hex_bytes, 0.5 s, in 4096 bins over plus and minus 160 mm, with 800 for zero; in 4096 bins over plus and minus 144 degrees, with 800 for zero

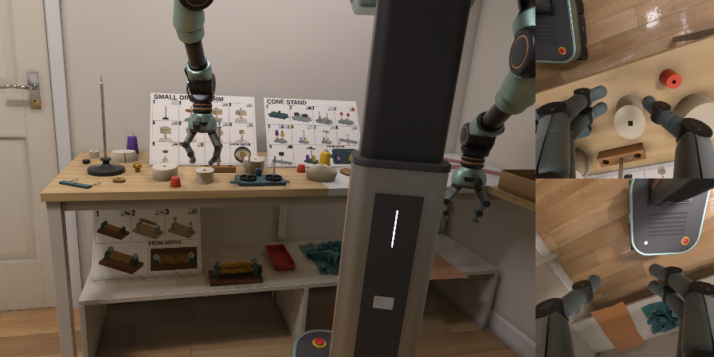R 584 384 1082, 0 100 0, -99 0 12, 59, tips 0 -39 145, 12 38 146, -12 38 146. L -192 295 1243, 1 100 0, -99 1 13, 44, tips 0 31 145, 12 -30 146, -12 -30 146. Base. Camera 1151, 2 27 96, 100 -6 0

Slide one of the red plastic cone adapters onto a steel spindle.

7FC803800800800800869800800800800800800800800800863C0689D7FD7FC7BAA75800800800800800800800800800800800800
